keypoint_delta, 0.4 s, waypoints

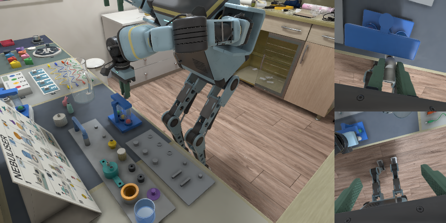R -220 179 969, 0 100 0, -63 0 78, 110. L -175 488 787, 1 100 -1, -64 1 77, 21. Base. Camera 613, 0 60 80, 100 0 0

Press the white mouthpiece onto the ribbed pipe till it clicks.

R500500500 L501522499504500496496500505 B500500500
